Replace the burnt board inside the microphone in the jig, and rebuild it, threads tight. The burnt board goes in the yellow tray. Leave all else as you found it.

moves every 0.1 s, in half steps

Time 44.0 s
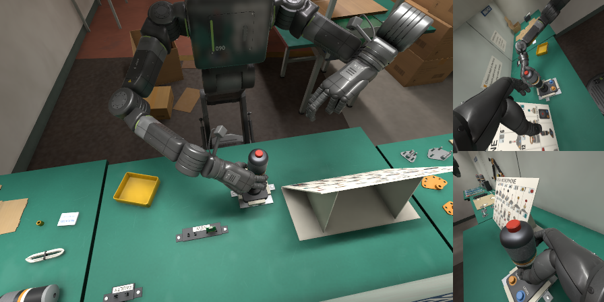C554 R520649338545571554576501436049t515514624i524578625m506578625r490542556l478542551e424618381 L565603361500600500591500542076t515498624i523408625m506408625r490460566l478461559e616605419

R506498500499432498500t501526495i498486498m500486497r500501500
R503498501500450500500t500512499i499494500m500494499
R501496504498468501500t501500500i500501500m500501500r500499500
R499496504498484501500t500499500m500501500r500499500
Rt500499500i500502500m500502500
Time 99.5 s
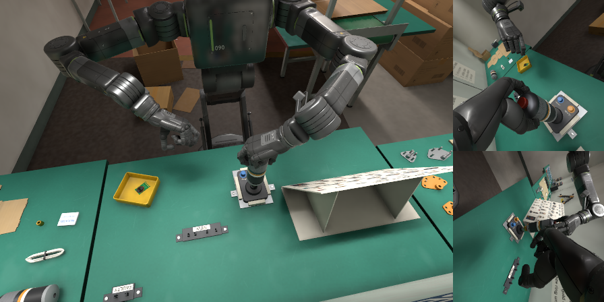C554 R463633350509588454599499517025t516520606i516575607m507544574r490540566l479539559e375591412 L521632339500600500599500483050t515487624i524421625m506422625r490457556l478458551e586588395

L501498504502586499500
L501500504502570499500t501480497i499511498m500510497
L501500504499548498500t500497500i500502500m500502500
L503498503499528498500t500501500i500499500m500499500
L505498503502512499500t499501500i500499500m500499500
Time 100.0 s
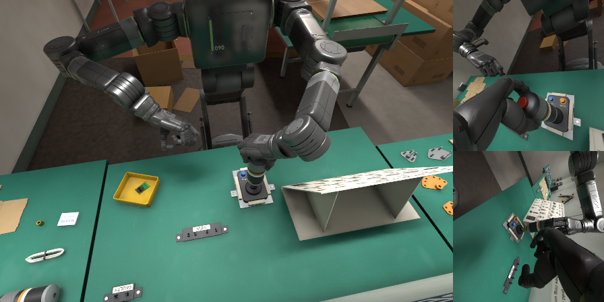C554 R463633350509588454599499517025t516520606i516575607m507544574r490540566l479539559e375591412 L520632339500600500576500435053t516488624i524420625m506421625r490457556l478458551e566587390

L505498503502504499500t499502500i500499500m500498500
Lt499503500i500498500m500498500
L503498503t500506500i500494500m500494500r500501502l500501502
Lt500504500i500494500m500493500r501503504l500501503
Lt500501500i500496500m500495500r500502506l501502506
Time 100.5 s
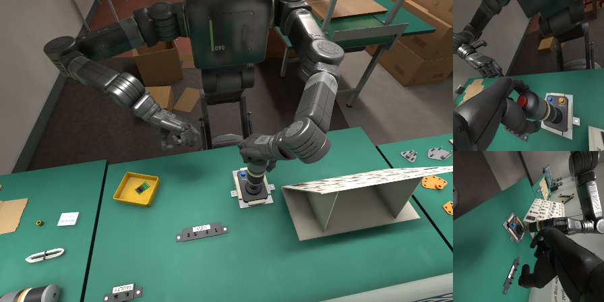C554 R464633350509588454599499517025t516520606i516575607m507544574r490540566l479539559e375591412 L521632339500600501575501433064t515493624i524414625m506415625r490459558l478459552e564587390

L502496506497490499500i500501500m500499500r500501504l500500504
L502494508498478501500m500501500l500500502e551498509
L506496506498458501500t500499500r500500502l500500502
L504496505500440500500r500500502
L503498503500420500500r500500502
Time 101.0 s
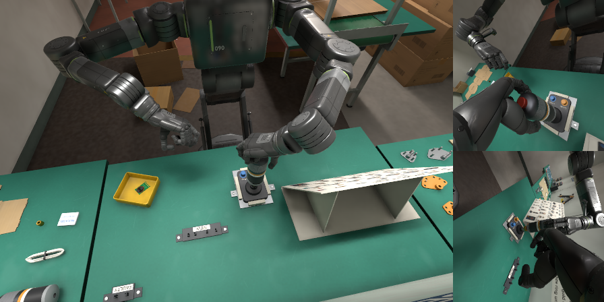C554 R463633350509588454599499517025t516520606i516575607m507544574r490540566l479539559e375591412 L521632339501600500590499456063t515492624i524414625m506414625r490460563l478460557e578587392

L501498502498404501500r500500502l501500502e602498536
L501498502499398503500r500500502
L501496502499400503500r500500502e575468537
L501496502499406503500l500501501e554448531
L501496502501412502500
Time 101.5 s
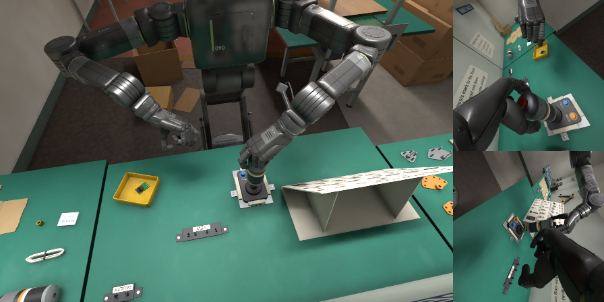C554 R464633350509588454599499517025t516520606i516575607m507544574r490540566l479539559e375591412 L521632339501600500592499539063t515492624i524414625m506414625r490460566l479460559e598582401

L501498502501418502500
L501498502501420502500e498444507
L501498502500422500500e484438501
L501498502500418500500
L501496502500412500500
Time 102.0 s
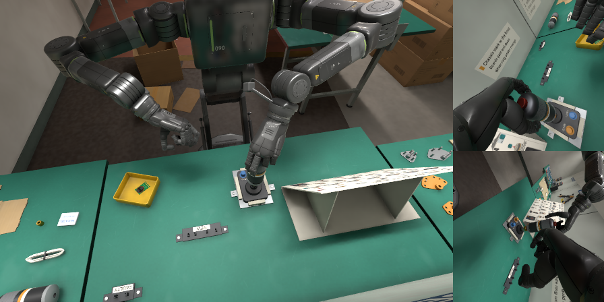C554 R463633350509588454599499517025t516520606i516575607m507544574r490540566l479539559e375591412 L521632339501600500544499590063t515492624i524414625m506414625r490460566l478461560e597567403

L503498501500406500500e447472479
L503498501500400500500
L503496501498394501500
L503496501500392500500e412494469
L503498501500394500500
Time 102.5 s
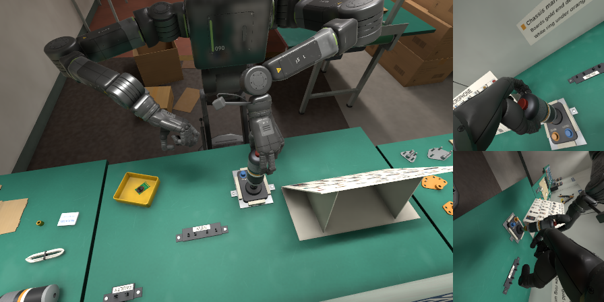C554 R463633350509588454599499517025t516520606i516575607m507544574r490540566l479539559e375591412 L521632339500600500459500591063t515492624i524414625m506414625r490460566l478461560e581563396

L501498504502394499500e403508474
L502500506502398499500t500496500i500504500m500504500
L501498504502412499500t500495500i500505500m500505500
L501498504500432500500i500505500m500505500e445534486
L501498504500454500500t500501500i500505500m500505500e470536491
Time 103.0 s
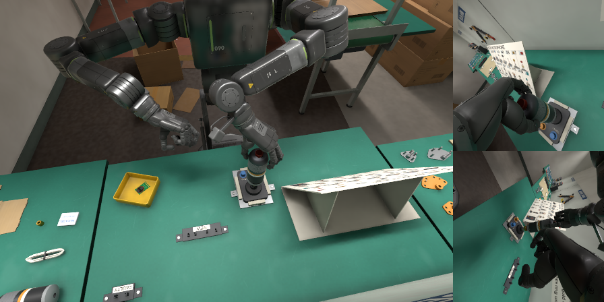C554 R463633350509588454599499517025t516520606i516575607m507544574r490540566l479539559e375591412 L521632339500600500406500533056t515490624i524419625m506418625r490460566l478461560e562568391

L504500505500476500500i500505500m500505500e484530490
L503498503500500500500i500505500m500505500
L501498504500524500500t501496500i499501500m500501500
L501498502500548500500t501483498i499506499m500505498r500500498l501499498
L501498502500568500500t501471496i499512498m500511497r500500497l501500497
